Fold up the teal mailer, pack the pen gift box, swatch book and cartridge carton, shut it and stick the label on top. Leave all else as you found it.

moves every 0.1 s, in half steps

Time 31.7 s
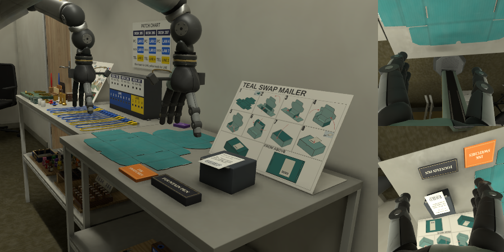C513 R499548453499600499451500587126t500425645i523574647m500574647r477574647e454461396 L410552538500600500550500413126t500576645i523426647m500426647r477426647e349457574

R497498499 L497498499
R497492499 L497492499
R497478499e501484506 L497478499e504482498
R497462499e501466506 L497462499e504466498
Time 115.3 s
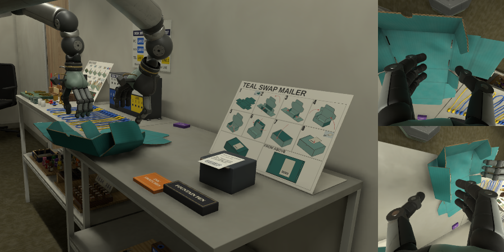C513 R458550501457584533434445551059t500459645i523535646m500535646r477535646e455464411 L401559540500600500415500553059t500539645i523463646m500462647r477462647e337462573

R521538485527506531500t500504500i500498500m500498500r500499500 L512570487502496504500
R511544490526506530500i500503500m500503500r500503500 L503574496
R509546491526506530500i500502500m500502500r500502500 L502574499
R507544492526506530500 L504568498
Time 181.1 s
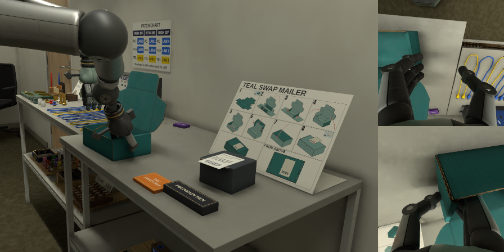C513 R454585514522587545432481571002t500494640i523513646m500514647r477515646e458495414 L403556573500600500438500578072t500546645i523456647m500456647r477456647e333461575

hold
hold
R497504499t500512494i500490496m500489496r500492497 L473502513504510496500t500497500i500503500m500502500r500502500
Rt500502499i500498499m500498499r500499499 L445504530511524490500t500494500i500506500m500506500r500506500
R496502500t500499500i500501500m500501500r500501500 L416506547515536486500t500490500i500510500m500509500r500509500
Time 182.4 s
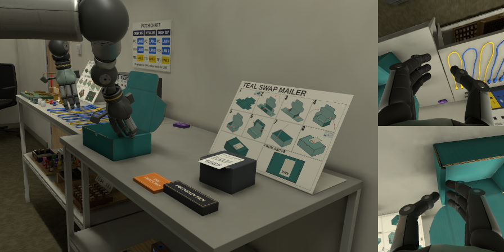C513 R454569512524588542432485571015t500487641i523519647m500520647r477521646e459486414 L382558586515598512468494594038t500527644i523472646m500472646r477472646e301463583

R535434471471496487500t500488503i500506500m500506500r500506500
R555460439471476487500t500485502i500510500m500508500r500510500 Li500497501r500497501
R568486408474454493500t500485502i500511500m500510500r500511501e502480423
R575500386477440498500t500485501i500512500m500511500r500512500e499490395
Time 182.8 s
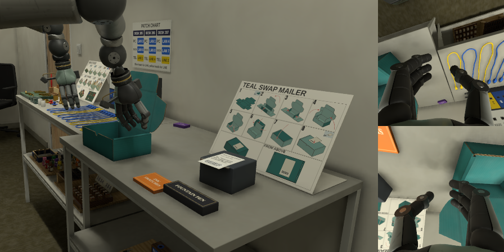C513 R465560500525593528419504559035t500474644i523527647m500527647r477529647e458477409 L381559587515598512468494594038t500529645i523473647m500473646r477473647e301463583

R571502388479436502500t500486501i500512500m500512500r500512500
R570506389479436504500t500486500i500512500m500512500r500512500
R569506392479436502500r500508500
R569506392479434502500r500503500
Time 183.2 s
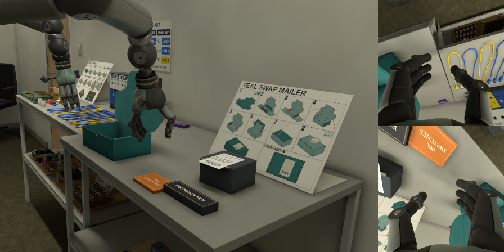C513 R480562476511597522401508515063t500459645i523540647m500540647r477542647e456477390 L382558586515598512468493594039t500529645i523472647m500473646r477473647e301463583

R568504394479434502500e493486477
R568504394479436502500r500499500
R569504392478436500500
R567510393478434500500 L497498499
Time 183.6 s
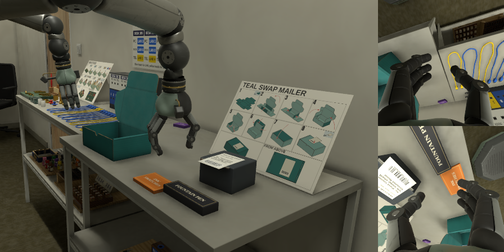C513 R495563453501599510406504467067t500457645i523542647m500542647r477543647e455475386 L382558586515598512468494594039t500529645i523472647m500473646r477473647e301463583

R560520401480438501500
R540546433487458500500
R521568465491478500500
R506570486495490498500e508524521
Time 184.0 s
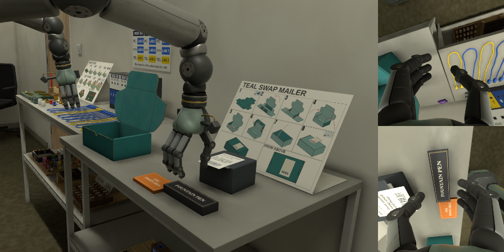C513 R505572438497600500421498438067t500457645i523542647m500542647r477542647e456477389 L382558586515598512468493594039t500529645i523472647m500473646r477473647e301463583

R501554497e505518515
R496528502
hold
hold
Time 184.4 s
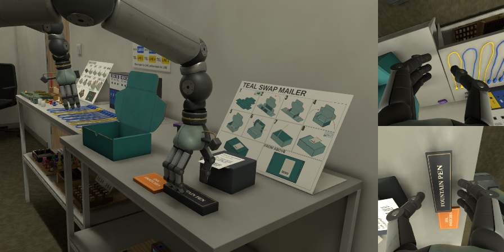C513 R506580437498600499422498437067t500457645i523542647m500542647r477542647e457480390 L382558586515598512468493594039t500529645i523472647m500473646r477473647e301463583

hold
hold
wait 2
R496496500 L496498502
hold
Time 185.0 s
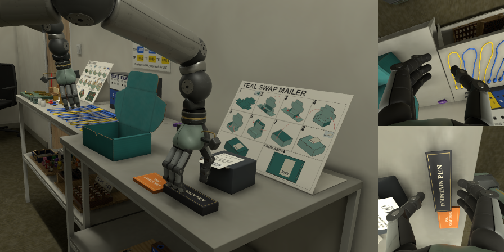C513 R505580438499600499422498437067t500457645i523542647m500542647r477542647e457480390 L381558586515598512468493594039t500529645i523472647m500473646r477473647e301463583

hold
hold
R496514497
R494528496
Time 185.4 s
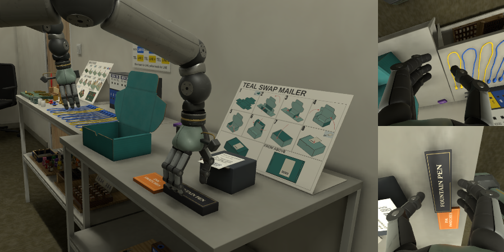C513 R505582437498600499422498437067t500457645i523542647m500542647r477542647e457480390 L381558586515598512468494594039t500529645i523472647m500473646r477473647e301463583

R495530498
R496524500
R497522499
R497520499
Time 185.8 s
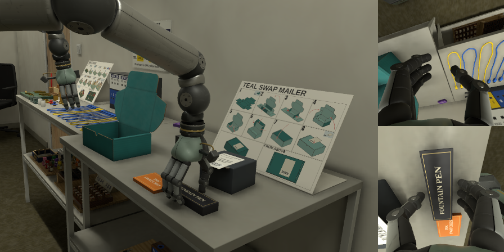C513 R505588437499600499422498437067t500457645i523542647m500542647r477542647e457483391 L381558586515598512468494594039t500529645i523472647m500473646r477473647e301463583

R497510499
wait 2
Rt500504500i500497500m500497500r500497500
Rt500505500i500495500m500495500r500495500
Rt500505500
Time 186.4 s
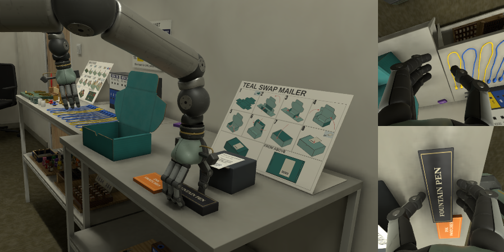C513 R505589437499600499422498437062t500459645i523539647m500539647r477540647e457484391 L381558586515598512468494594039t500529645i523472647m500473646r477473647e301463583

Rt500505500i500495500m500495500r500495500
Rt500505500i500495500m500495500r500495500
Rt500505500i500495500m500495500r500495500
Rt500505500i500495500m500495500r500495500
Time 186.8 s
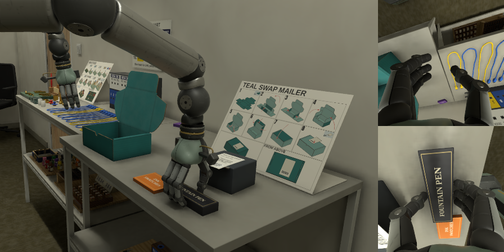C513 R505589437499600499422498437052t500464645i523534647m500534647r477534647e457484391 L381558586515598512468494594039t500529645i523472647m500473646r477473647e301463583

Rt500505500i500494500m500494500r500495500
Rt500505500i500494500m500494500r500494500
Rt500501500i500498500m500498500r500494500
Rr500499500
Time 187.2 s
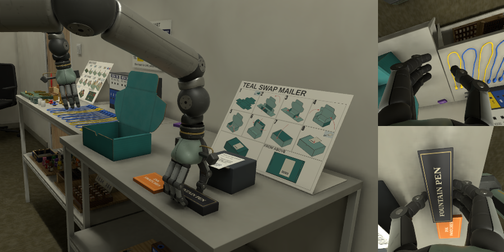C513 R505588437499600499422498437047t500465645i523530647m500530647r477530647e457484391 L381558586515598512468494594039t500529645i523472647m500473646r477473647e301463583

Rt500505499i500497499m500497499r500499499
Rt500509498i500496499m500496499r500498499
Rt500511498i500495499m500495499r500496499
hold
Ri500495499m500495499
Rr500495499
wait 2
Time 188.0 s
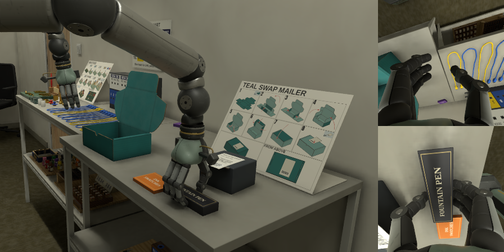C513 R505589437499600499422498437045t500467645i523530647m500530647r477530647e457484391 L381558586515598512468493594039t500529645i523472647m500473646r477473647e301463583

R497472499
R497444499
R495412503
R489394510
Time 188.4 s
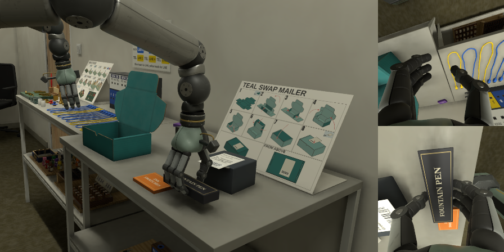C513 R505578437499600499422498437045t500467645i523530647m500530647r477530647e456479389 L382558586515598512468493594039t500529645i523472647m500473646r477473647e301463583

R472404538
R452436569e501462533
R438466591500498500500e504464552
R433488598e505472563
